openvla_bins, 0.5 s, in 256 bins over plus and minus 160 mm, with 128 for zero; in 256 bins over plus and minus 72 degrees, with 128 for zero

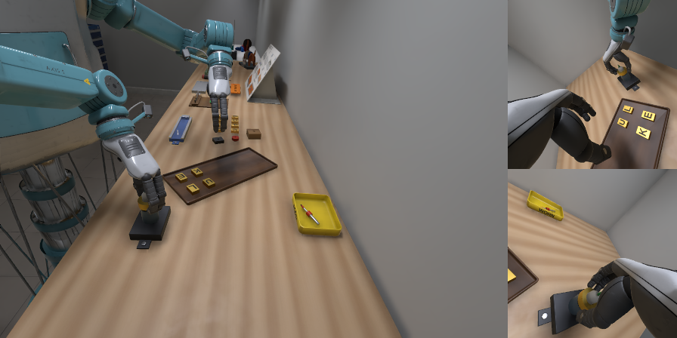R -220 63 515, -10 84 53, 71 43 -55, 43, tips 13 17 124, 21 76 125, 4 75 125. L -100 -127 658, -9 84 53, -25 -54 81, 59, tips 15 -10 124, 21 -84 126, 4 -84 125. Base. Camera 423, 9 -84 -53

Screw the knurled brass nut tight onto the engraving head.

128 128 128 132 91 105 120 129 128 128 128 128 128 128 128 128 128 128 128 128 128 128 158 128 128 128 128 128 128 128 128 128 128 128 128
